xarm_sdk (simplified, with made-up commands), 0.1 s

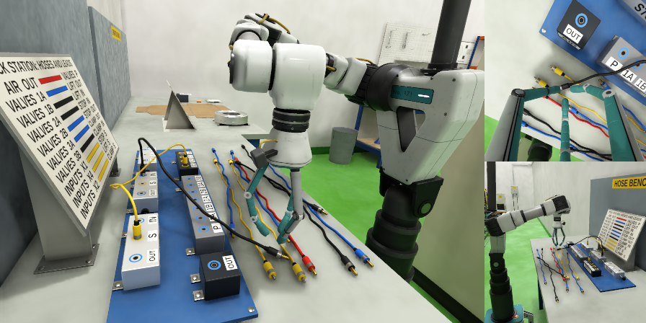R 480 136 56, 0 -1 -100, 6 -100 1, 24, tips 0 -19 199, 16 9 199, -16 9 199. Base. Camera 682 523 354, -29 -89 -35, -96 29 6
arm.set_servo_cartesian([479.8, 136.1, 56.3, 179.6, -0.1, 3.5])
arm.set_gripper_position(116)
arm.move_thumb(0.0, -18.5, 199.5)
arm.move_index(16.1, 9.4, 199.0)
arm.move_middle(-15.5, 9.0, 199.5)
base.move(0.0, 0.0, 0.0)

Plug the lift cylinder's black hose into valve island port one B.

arm.set_servo_cartesian([479.4, 138.6, 41.9, 180.1, 0.1, 3.1])
arm.set_gripper_position(119)
arm.move_thumb(0.0, -18.6, 199.5)
arm.move_index(16.3, 9.6, 199.1)
arm.move_middle(-15.7, 9.2, 199.4)
base.move(0.1, 0.0, 0.0)
